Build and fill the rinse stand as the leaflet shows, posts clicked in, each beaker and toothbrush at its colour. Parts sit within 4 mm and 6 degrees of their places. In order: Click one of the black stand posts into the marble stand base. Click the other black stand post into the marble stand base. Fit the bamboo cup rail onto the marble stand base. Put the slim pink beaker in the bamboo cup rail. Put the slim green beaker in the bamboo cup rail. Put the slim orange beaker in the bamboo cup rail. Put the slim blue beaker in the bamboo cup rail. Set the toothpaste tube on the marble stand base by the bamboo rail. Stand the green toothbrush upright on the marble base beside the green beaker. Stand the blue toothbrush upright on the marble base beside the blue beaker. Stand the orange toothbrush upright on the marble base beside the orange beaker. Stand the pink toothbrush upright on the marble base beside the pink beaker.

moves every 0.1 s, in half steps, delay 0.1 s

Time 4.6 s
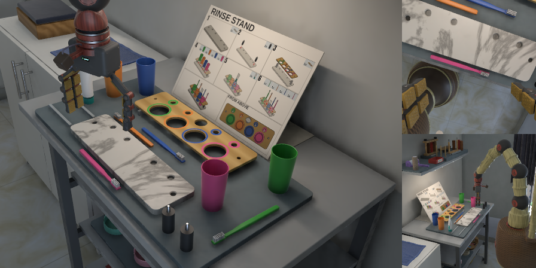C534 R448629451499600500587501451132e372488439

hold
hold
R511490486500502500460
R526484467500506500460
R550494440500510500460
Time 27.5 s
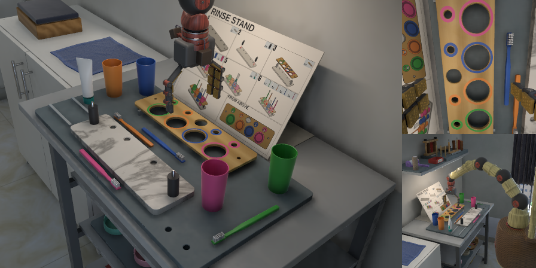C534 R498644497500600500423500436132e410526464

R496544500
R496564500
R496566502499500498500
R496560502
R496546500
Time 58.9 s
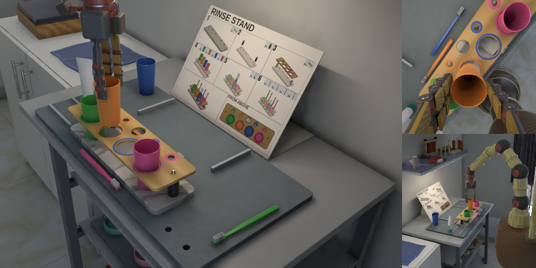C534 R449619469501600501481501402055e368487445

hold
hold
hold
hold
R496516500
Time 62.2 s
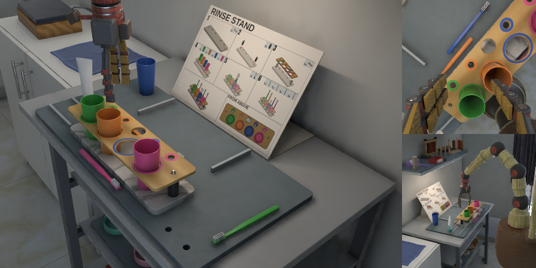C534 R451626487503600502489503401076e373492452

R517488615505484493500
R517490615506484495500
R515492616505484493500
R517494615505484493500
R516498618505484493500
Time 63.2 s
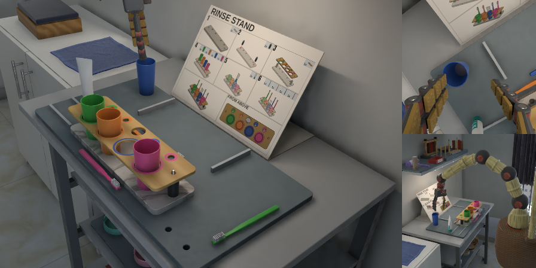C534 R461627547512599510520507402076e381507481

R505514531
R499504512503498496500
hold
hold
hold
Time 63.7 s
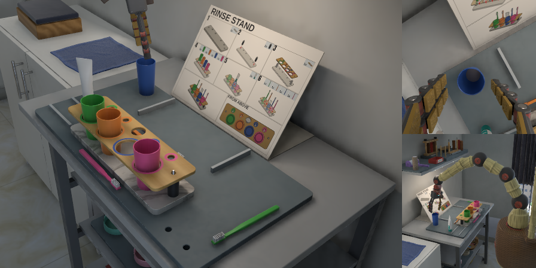C534 R461630552514598511523508403076e382509483

R495516498495500496500
R492534497491500491500
R490548498490500489500
R497548499492500493500
R502542499495500496500
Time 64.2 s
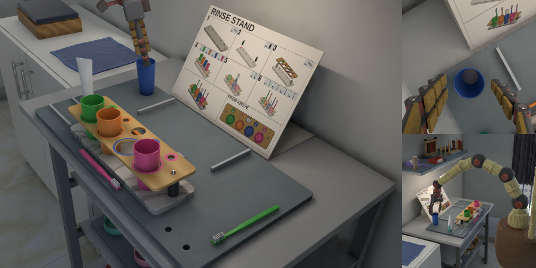C534 R461638552519598505523501403076e382513487

R504534500
R502518499
hold
hold
R496496497500500500477
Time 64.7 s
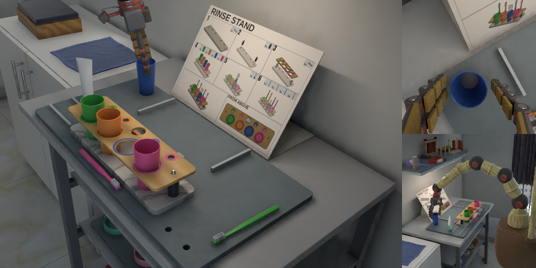C534 R462643552520598505523500403076e384516489

hold
hold
hold
hold
hold
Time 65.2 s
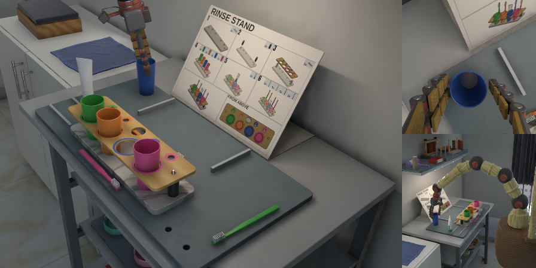C534 R462644552520598505523500403065e384516489

hold
hold
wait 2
R500476496
R505454484
R521440453502506499500
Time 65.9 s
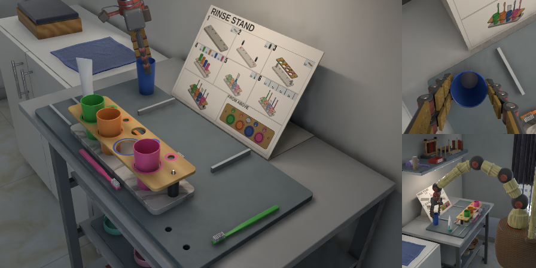C534 R462640551520598505523500403055e383514487

R530444419500512500500
R538452395501518502500
R537456389501518502500
R530462383498518501500
R521464383498518501500
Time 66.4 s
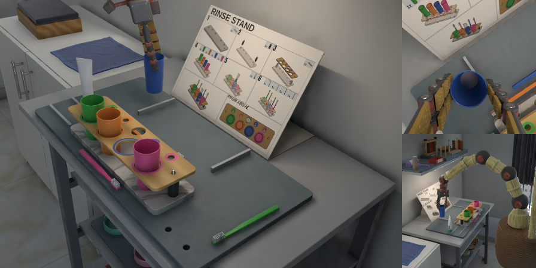C534 R470629529520598504511501401055e383506476

R511468382498518501500
R505470378498518501500
R500472377497520499500
R495472377499520498500
R487474378499520498500
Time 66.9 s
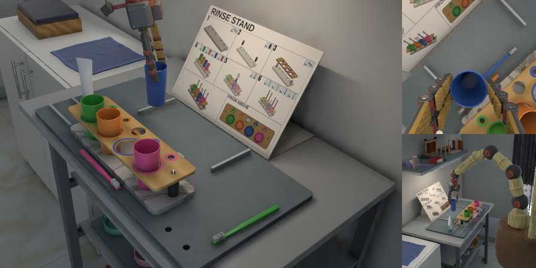C534 R474623499520598500495501400055e381498461

R478476379498520501500
R470478380498520501500
R466482381498520501500
R459486386497520499500
R455492395497520499500
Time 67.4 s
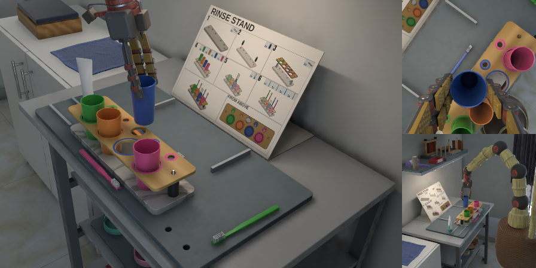C534 R468618469520598497478501402055e372490447

R460502422497516499500
R472508449498512501500
R486508478
hold
hold
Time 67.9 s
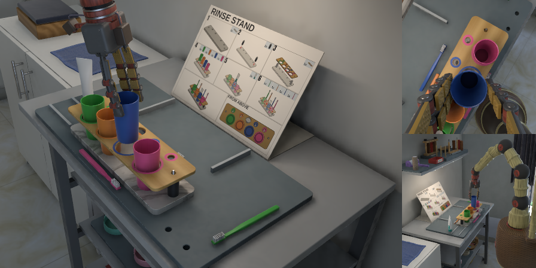C534 R462619454519598494468501405055e366487441

hold
hold
hold
R496518500
R496540500497500499500
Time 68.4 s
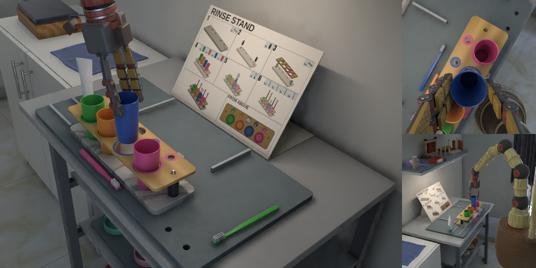C534 R461619454519598494468500405055e366487441

R495560498
R498562501
R497558499
R497552499e538520508
R497536499
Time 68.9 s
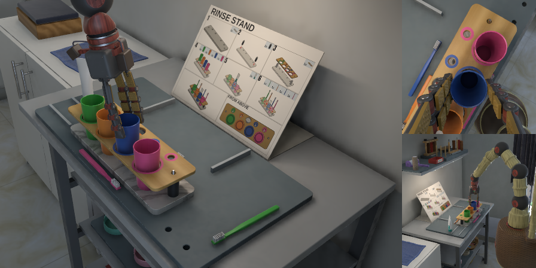C534 R461634455519598493468499405055e374492443

R497524499
R495512498
hold
hold
hold
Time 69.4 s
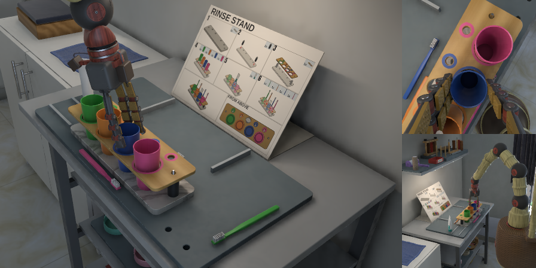C534 R461639454520598493468499405055e377495444

R500498500500500500514
hold
hold
R497498499
hold
hold
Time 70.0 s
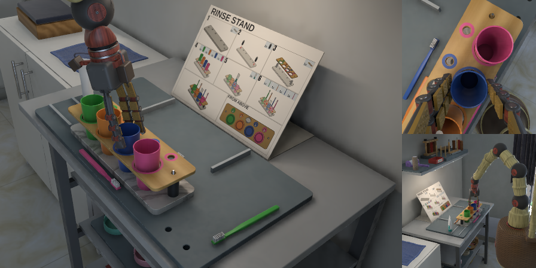C534 R461640454519598493468499405062e378495444

R497490499
R497472499
R494450505502500499467
R481436532501498502500
R461436565500496504500
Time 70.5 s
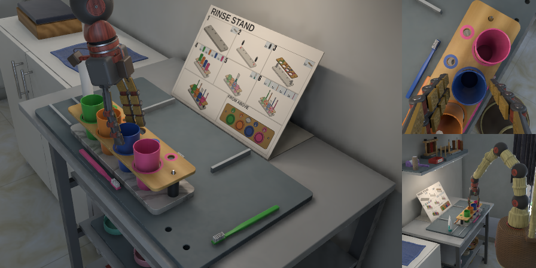C534 R461634455520598493468500405070e373491444

R452446594501496506500
R445460607502496508500
R443472612503494510500
R441478613503494510500
R441480613505494509500
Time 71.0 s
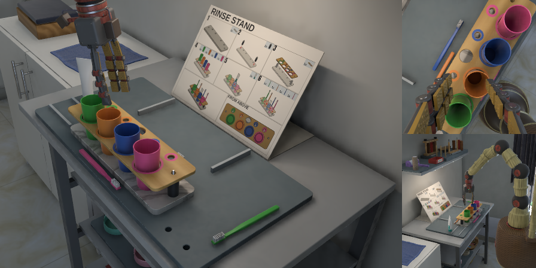C534 R450624477516599494472498404054e365487450

R439482612505494509500
R439484612505494511500
R440486614505494511500
R442488615505494509500
R441490613505494509500
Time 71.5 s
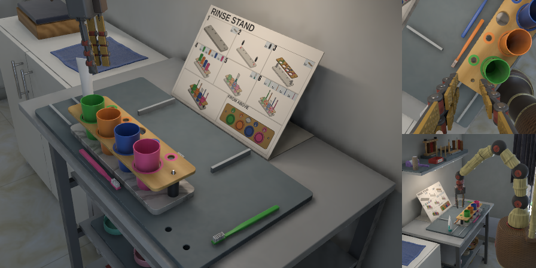C534 R436620505508600497476499403037e361487459

R440496612505494511500
R446502604505492511500
R458510580505494509500
R472514550503496505500
R484510522
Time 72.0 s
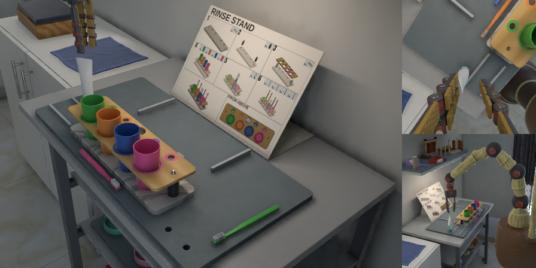C534 R422620532501600499482499402037e361490471

R495502507
R497498499503500501500
R499498498
hold
R499508498
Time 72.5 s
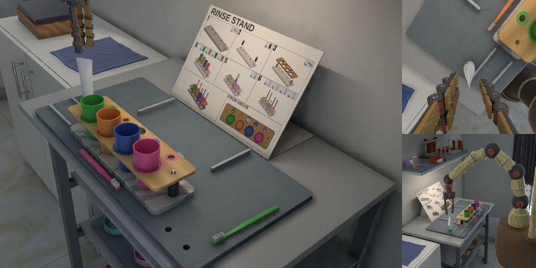C534 R421621534500600500483500402037e361491472

R499528498500502500500
R498546496
R499554498500502500500
R499552498
R499546498
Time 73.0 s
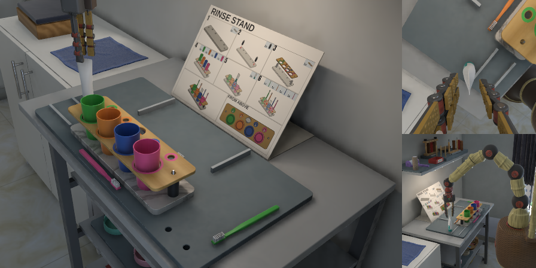C534 R421629534500600500482500402037e364494474

R499530498
R498512496
hold
hold
R497496499500500500478
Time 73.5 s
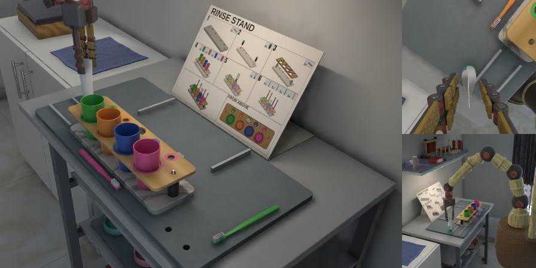C534 R421637533500600500481500402037e366497477

R498498501
hold
hold
hold
hold
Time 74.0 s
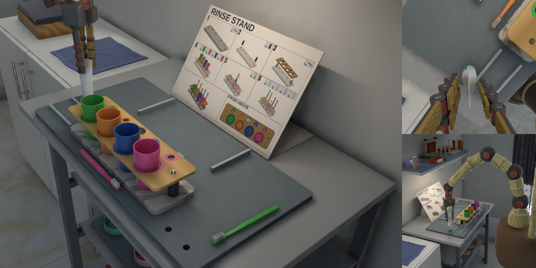C534 R421637534500600500481500402028e366497477

hold
hold
R499496498
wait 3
R504474495
R514454493500496500500
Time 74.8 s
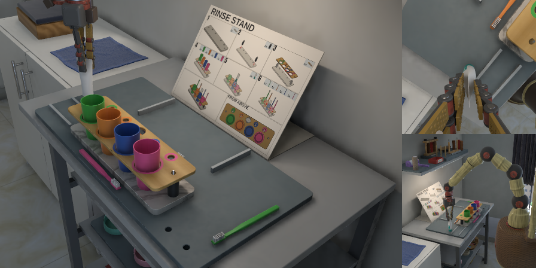C534 R421637534500600500481500402016e366497477

R544440480502470499500
R568444463500440500500
R586448449500422500500
R587458442500416500500
R582462436500414500500
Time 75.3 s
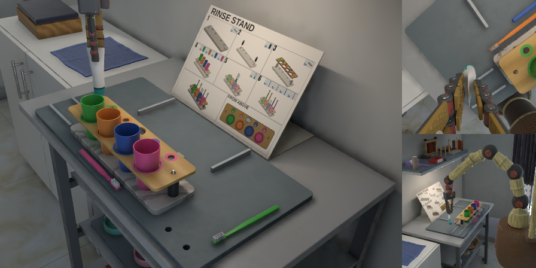C534 R435624526499600501522501402016e370494470

R573466429499414498500
R567466425499414498500
R561468421499414498500
R555472418499412498500
R548474414499412498500
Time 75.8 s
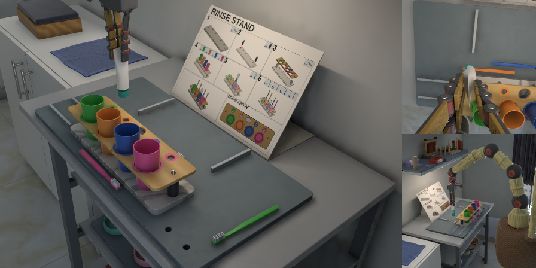C534 R454617508499600501582502443016e376493461

R542476411498414496500
R537476409498414496500
R527480408499414498500
R520484409499414498500
R512490410497416499500
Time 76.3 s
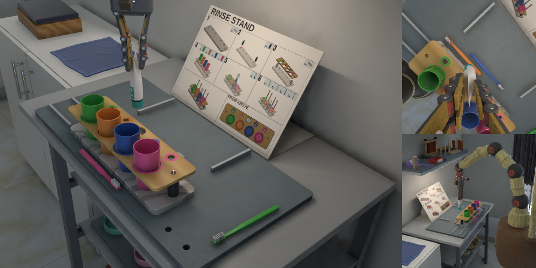C534 R463612488499600500600501508016e378492454

R506496420497422499500
R501502441497440499500
R498508465499460498500
R497506486499478498500
hold
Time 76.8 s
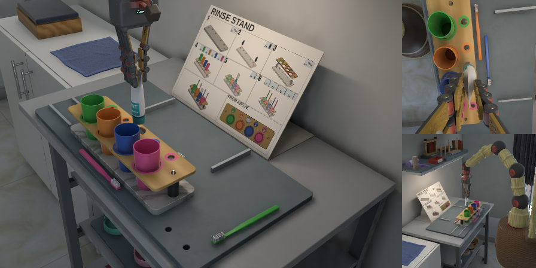C534 R466613471500600500579500561016e378491447

R496496500
hold
hold
hold
R496514500
